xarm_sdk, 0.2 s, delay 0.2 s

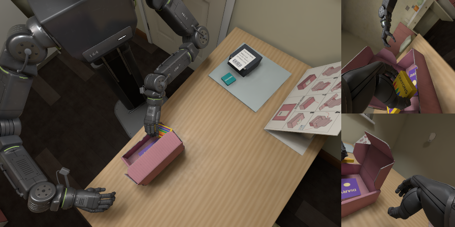R 523 -306 949, 6 37 -93, 78 56 28, 36, tips 13 15 105, 17 64 105, 3 63 105, -10 64 102, -23 66 92. L 402 -32 899, 36 -8 -93, -51 81 -27, 52, tips 13 -6 104, 18 -71 105, 3 -71 106, -10 -67 102, -23 -74 92. Base. Camera 665 -51 1669, -34 14 -93, 57 82 -8
right.set_servo_cartesian([523.1, -306.1, 949.3, 163.2, -14.9, 129.9])
right.set_gripper_position(380)
right.move_thumb(12.7, 14.9, 104.7)
right.move_index(17.2, 63.8, 105.3)
right.move_middle(2.9, 63.3, 105.4)
right.move_ring(-10.2, 64.1, 101.9)
right.move_little(-23.3, 65.7, 91.7)
left.set_servo_cartesian([402.4, -31.7, 898.7, -163.6, 14.8, -143.5])
left.set_gripper_position(551)
left.move_thumb(13.1, -5.8, 104.3)
left.move_index(18.0, -70.5, 105.3)
left.move_middle(3.1, -70.8, 105.6)
left.move_ring(-10.0, -66.6, 101.8)
left.move_little(-23.2, -74.5, 91.9)
base.move(0.0, 0.0, 0.0)

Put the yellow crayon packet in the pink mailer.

right.set_servo_cartesian([522.8, -306.6, 949.3, 163.2, -14.8, 129.9])
right.set_gripper_position(381)
right.move_thumb(13.4, 15.6, 104.5)
right.move_index(17.2, 63.9, 105.3)
right.move_ring(-10.2, 64.2, 101.9)
right.move_little(-23.2, 66.2, 91.9)
left.set_servo_cartesian([445.9, -106.5, 873.0, -174.3, 14.9, -152.9])
left.set_gripper_position(397)
left.move_thumb(13.4, -27.5, 101.6)
left.move_index(17.7, -58.0, 104.3)
left.move_middle(3.2, -62.2, 104.2)
left.move_ring(-10.7, -65.9, 101.5)
left.move_little(-23.2, -74.5, 92.1)
base.move(0.0, -0.1, 0.0)
